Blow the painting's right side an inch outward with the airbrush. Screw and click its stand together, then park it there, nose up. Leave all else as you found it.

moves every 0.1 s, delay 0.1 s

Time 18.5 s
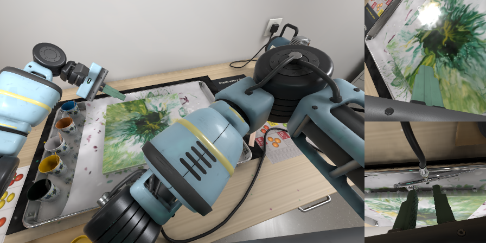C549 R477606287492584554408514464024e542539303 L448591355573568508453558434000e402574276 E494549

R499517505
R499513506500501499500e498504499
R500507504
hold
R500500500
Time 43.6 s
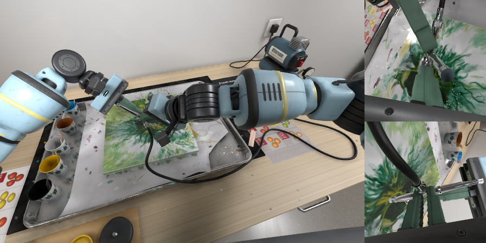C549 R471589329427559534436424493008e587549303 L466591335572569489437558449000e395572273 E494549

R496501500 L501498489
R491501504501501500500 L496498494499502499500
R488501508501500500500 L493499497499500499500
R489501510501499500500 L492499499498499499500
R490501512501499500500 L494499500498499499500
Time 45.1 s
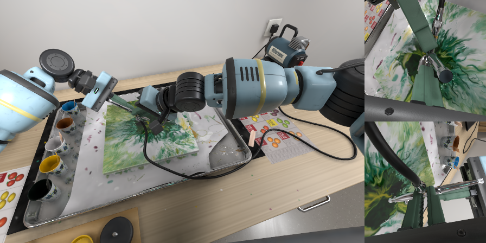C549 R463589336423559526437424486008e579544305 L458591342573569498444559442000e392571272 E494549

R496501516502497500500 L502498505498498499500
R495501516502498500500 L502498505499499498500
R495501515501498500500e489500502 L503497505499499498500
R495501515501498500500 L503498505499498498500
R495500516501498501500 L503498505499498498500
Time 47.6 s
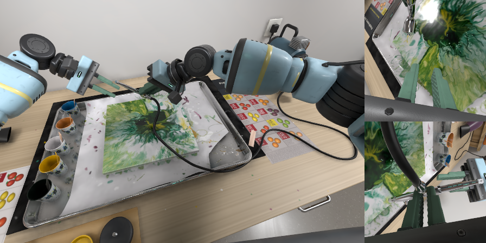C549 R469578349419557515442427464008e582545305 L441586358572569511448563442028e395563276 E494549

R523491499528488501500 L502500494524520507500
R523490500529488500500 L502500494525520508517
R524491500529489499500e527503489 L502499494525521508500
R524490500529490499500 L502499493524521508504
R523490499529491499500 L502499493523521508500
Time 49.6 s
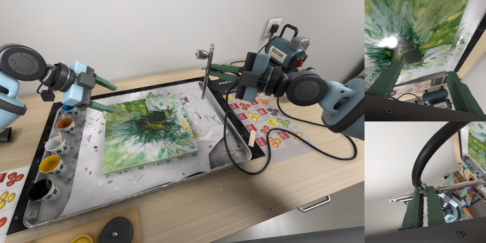C549 R522557349413507549490595469008e629559273 L444584345551578536497460591070e380567262 E494549

R515493500519502494500 L502498494518522515500
R510495500513501496500 L502499494517523516500
R505498500507500498500 L501499494517523516500
R501500500503500500500 L501499494517523516500
L502499493516523516500
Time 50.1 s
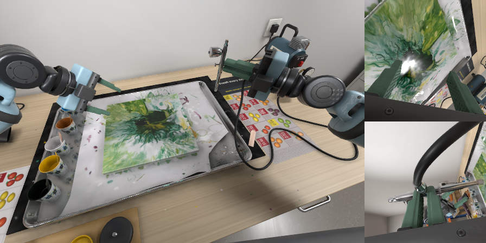C549 R529554349415499552498600499008e631567267 L445583341544579542547439564070e377565259 E494549

L502498493516523517500
R500499500 L502499494516523518500
L502499494515523518500
L502499494515523518500
L501499493514523518500
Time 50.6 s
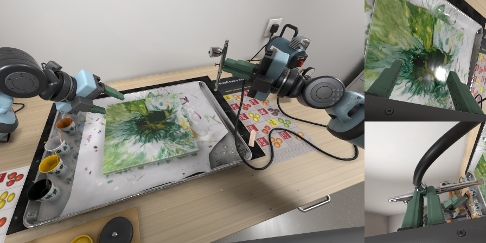C549 R529554349415498552498600500008e631568267 L446583338538579548584449517070e375563258 E494549

L501499493514522519500
L502498494513522519500
L502499494512521518500
L502499495511519516500
L501499496509515513500
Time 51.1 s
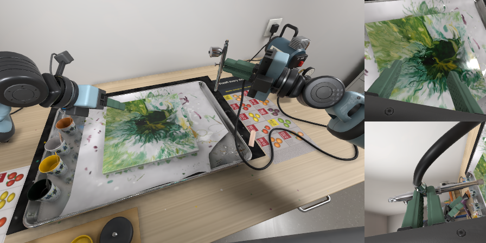C549 R529554349415498552498600500008e631568267 L447582334531578554594483470070e374561257 E494549

L501499497506510509500
L500500498503505504500
hold
hold
hold
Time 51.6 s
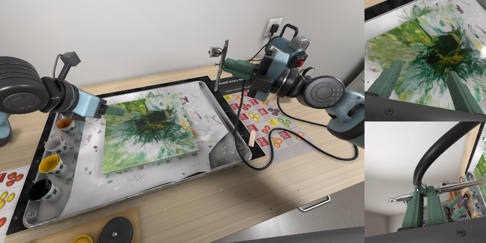C549 R529554349415498552498600500008e631568267 L447582333529577556589500454070e373559256 E494549

B497500501
B489500503
B478500507
B467499511
B456499514
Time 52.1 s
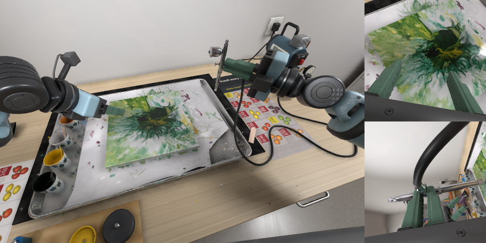C550 R529554349415498552498600500008e631568268 L447582333529578556589500454070e373559257 E494549

B448499517
B441498519
B437498521
B435498521
B435498521
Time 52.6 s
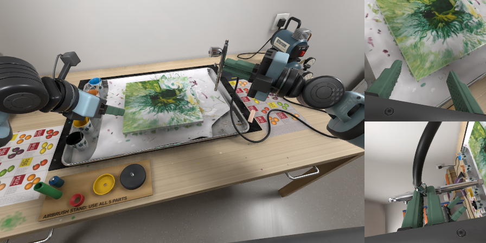C549 R529554349415498552498600500008e631568270 L447582333529577556589500454070e373560260 E494549

B437498520
B441498519
B447498517
B455499515
B465499512
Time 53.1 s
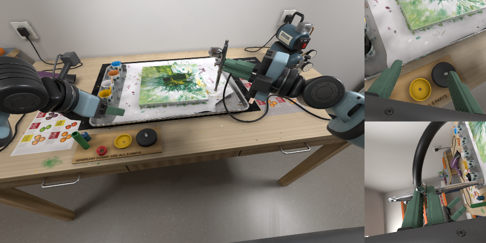C549 R529554349415498552498600500008e631568270 L447582333529577556589500454070e373560260 E494549

B476499508
B487500504
hold
hold
hold
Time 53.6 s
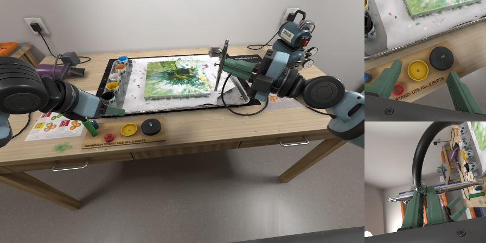C549 R529554349415498552498600500008e631568267 L447582333529577556589500454070e373560256 E494549

hold
hold
hold
hold
L500515501501501499500
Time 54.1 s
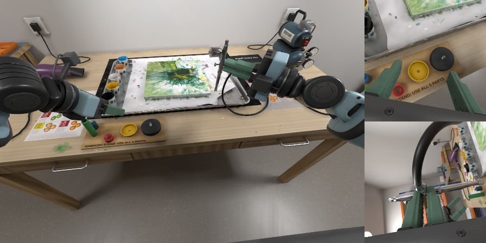C549 R529554349415498552498600500008e631568267 L447582333529577556589500454070e373560256 E494549

L500530502503503498500
L500542503504504498500
L500546504505504498500
L500543503504504497500
L499533503504503498500
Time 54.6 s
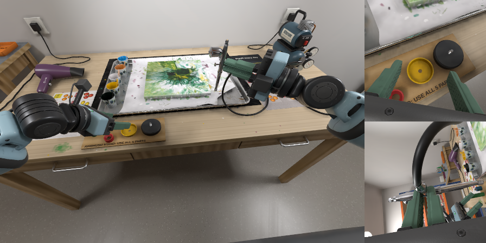C549 R529554349415498552498600500008e631568267 L447601335535573559586500449070e372567251 E494549

L499518501
L500506500
hold
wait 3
L500499500
L500499501
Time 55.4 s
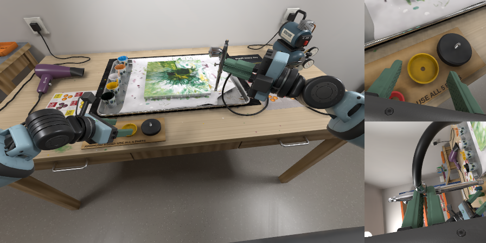C549 R529554349415498552498600500008e631568267 L447607335537571560585500447070e372571248 E494549

hold
hold
hold
L506509508
L510519515
L508523513
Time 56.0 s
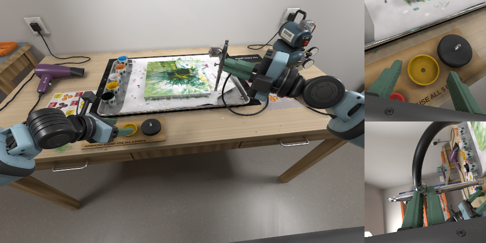C549 R529554349415498552498600500008e631568267 L448608337537571560585500447070e373572249 E494549

L503519506
L501511501
hold
hold
L500500500500500499495
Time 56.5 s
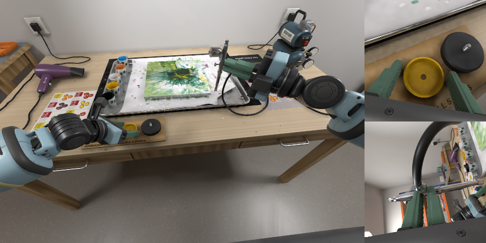C549 R529554349415498552498600500008e631568267 L450616341537571560585500447070e376576252 E494549

hold
L499500500500500500500
L499500500500500500495
hold
L500500500500500500495
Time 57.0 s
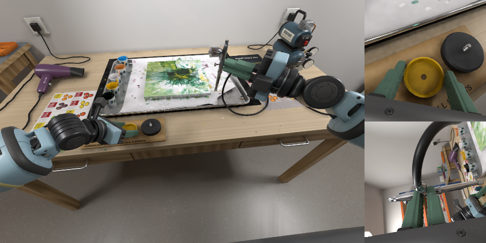C549 R529554349415498552498600500008e631568267 L450616340538570560585500447060e376576251 E494549

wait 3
L500500500500500500495
hold
hold
L503487499500499500500
L507476497500496500500
L515474494499491501500
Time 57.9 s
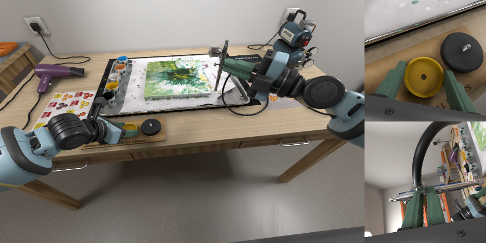C549 R529554349415498552498600500008e631568267 L450614340537570560585500448058e376575252 E494549

L524481490499487501500
L528488489500484500500
L527495489500484500500
L524499490500486500500
L519500492501489500500
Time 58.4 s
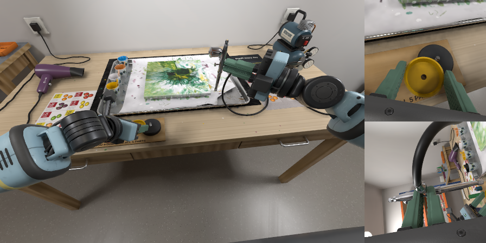C549 R529554349415498552498600500008e631568267 L462605336522571567595500469058e385579260 E494549

L510500495501494500500
hold
hold
hold
hold
hold
